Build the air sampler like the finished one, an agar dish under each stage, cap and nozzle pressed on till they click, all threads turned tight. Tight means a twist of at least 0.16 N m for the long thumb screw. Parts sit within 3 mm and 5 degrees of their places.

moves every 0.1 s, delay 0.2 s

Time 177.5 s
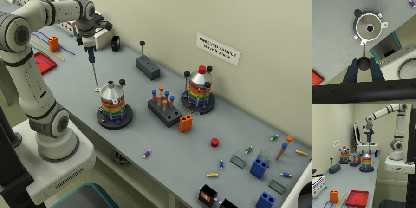C546 R431715519500600500525500403025e397625438

R498510503
R498513502
R500512501
R500511500
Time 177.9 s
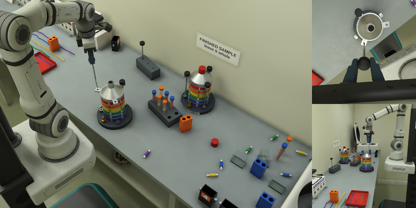C546 R430718520500600500525499403025e398625440

R500510500
R500512500
R500516500
R501524500501500501500
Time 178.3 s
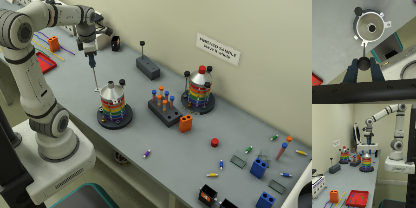C546 R430723520500600500525500403025e399625442

R502531500
R502536499500500501500
R501538499500500501500
R501537499
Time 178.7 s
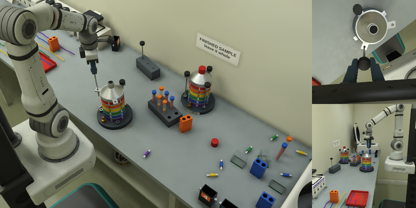C546 R431735520499600500525500403025e401625448

R501535499
R500528500
R500520500
R500510500
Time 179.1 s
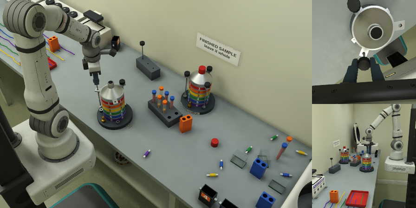C546 R431749520498600500525501403025e406625458

hold
hold
hold
R499502500
R499506500
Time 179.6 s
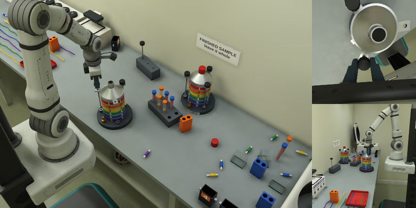C546 R431751520498600500525501403025e406626460

R499509500
R500509500
R500508499
R500508500
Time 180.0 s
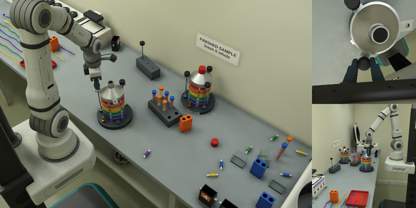C546 R431754520498600500525501403025e407626462

hold
hold
R500502500500523501500
R500502500500546501500
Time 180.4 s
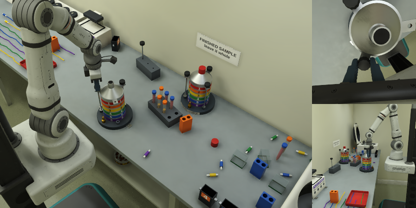C546 R431756520498600500525501403025e408626464

R500502500500557501500
R500502500500558500500
R500501500500559500500
R500501500500559501500
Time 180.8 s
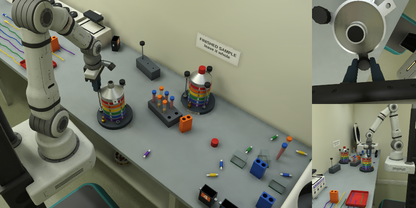C546 R431756519499600502456501410025e408626463

R500501500500558501500
R500501500500558500500
R500500500500559500500
R500500500500555501500
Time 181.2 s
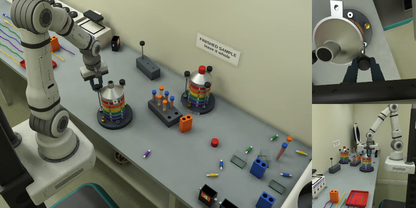C546 R431756519500600502405501470025e407626463

R500500500500536500500
hold
hold
hold
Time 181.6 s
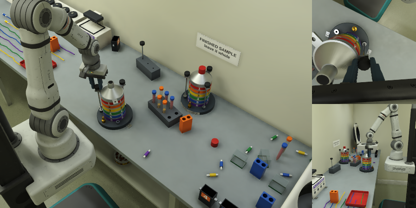C546 R431756519502600502402501522025e407626463

R500500500500500500510
R500500500500500500509
hold
hold
R500499500500488500500
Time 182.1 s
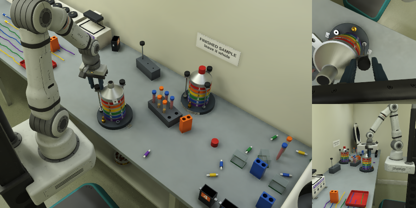C546 R431756519502600502402501522034e407626463

R500498501500465500500
R500498501500447500500
R500499501500441500500
R500499500500440500500
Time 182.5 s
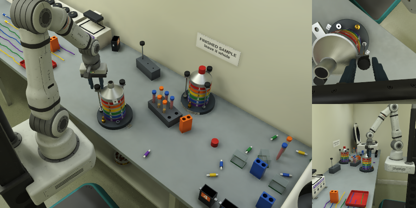C546 R431756520501600502400501491034e407626462

R500499500500440500500
R499500500500440500500
R499500500500440500500
R500500500500440500500
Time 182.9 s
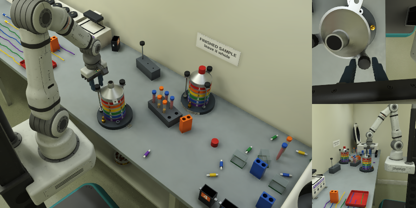C546 R431755520499600502449501414034e408626462

R500500499500440500500
R500500499500440500500
R500500499500440500500
R500500500500440499500
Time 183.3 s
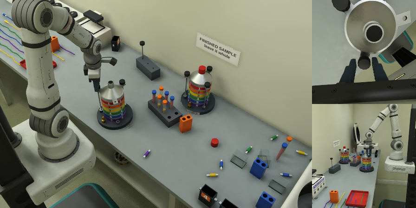C546 R431755520498600500530501405034e408626463

R500500500500440499500
R500500500500440500500
R500500499500440500500
R501500500500440500500
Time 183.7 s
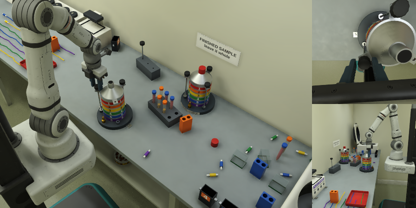C546 R431755519498600498592501460034e408626464

R500499500500440500500
R500500500500440500500
R500500500500440500500
R501500500500440499500
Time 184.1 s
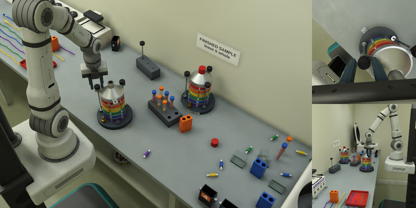C546 R431755519500600498591501542034e408626464

R501500500500440499500
R500500500500440500500
R500499500500440500500
R500499500500440500500
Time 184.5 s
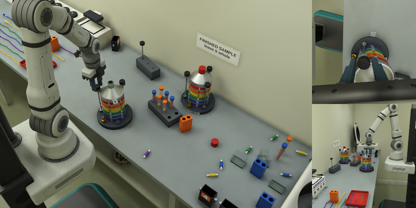C546 R431756519502600498529501596034e408626464

R500500500500440500500
R500500500500440500500
R500500501500440500500
R500500500501453500484
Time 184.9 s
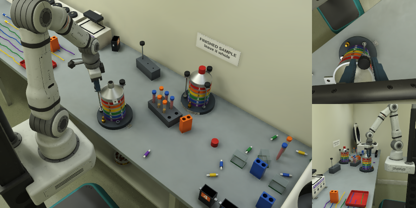C546 R431755520502600500447501585034e407626463

R500500500501475500500
hold
hold
hold
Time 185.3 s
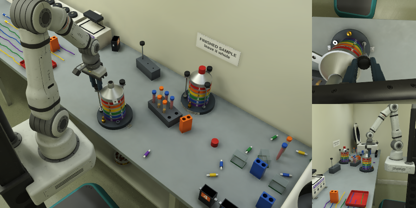C546 R431755520502600502416501555025e407626462

hold
R500500500500513500500
R500500500500535500490
R500500500500552500500
R500500500500558501500
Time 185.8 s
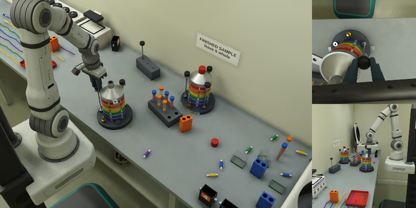C546 R431755520502600501430501571025e407626462

R500500500500559501500
R500500500500560501500
R500500500500560500500
R500500500500559500500
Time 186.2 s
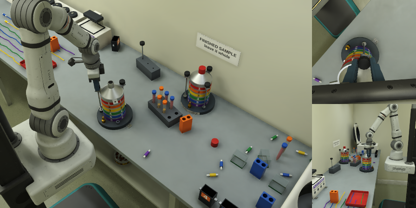C546 R431756520502600499505501600025e407626463

R500500500500559501500
R500500500500560501500
R499500500500560501500
R499500500500559501500
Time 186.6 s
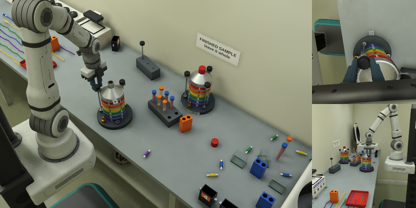C546 R431756519501600498570501571025e408626464

R499500500500559501500
R499500500500560501500
R499500500500560501500
R499500500500559501500
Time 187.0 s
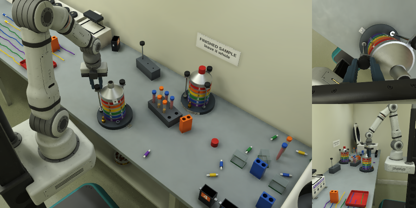C546 R431756519499600498599500485025e408626464

R499500501500559501500
R500500501501560501500
R500500501501560501500
R500500501501559501500
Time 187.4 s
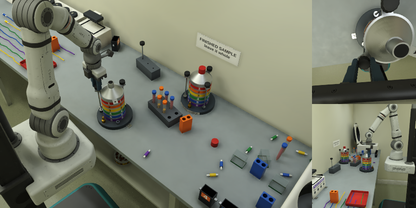C546 R431756519498600499555500416025e408626464

R500500501501559501500
R500500501501560500500
R500500501501560500500
R500500501501559500500
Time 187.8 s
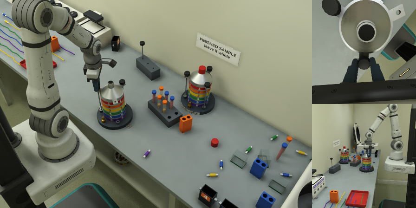C546 R431756520498600501474500403025e408626463

R500500501501559500500
R500500501501559500500
R500500500501560500500
R500500500501560500500
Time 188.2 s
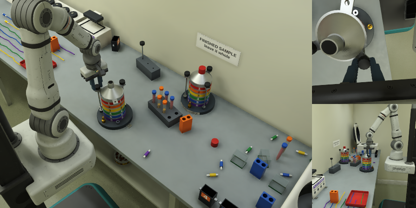C546 R431756520500600502411500454025e407626463

R500500500500547500500
R500500500500524500500
R500500500500507500500
hold
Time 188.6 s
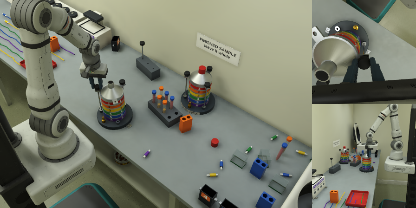C546 R431756520501600502401501514025e407626462

hold
R500500500500500500510
R500500500500500500509
hold
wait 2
